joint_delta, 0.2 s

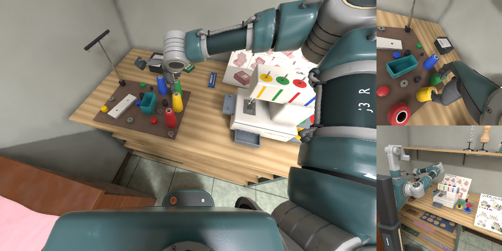R joints 112 20 -113 103 71 -57 75, 555 73 161, -1 -1 -100, 96 30 -1, 46, tips 15 16 124, 24 77 125, 7 77 125, -10 40 66, -22 39 59. Torso joints 635. Base. Head 0 59. Camera 122 -2 541, 52 0 -86, 0 -100 0

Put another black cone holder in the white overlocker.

R457452491440477551464499t500500500m500500500l500500500 B500500500
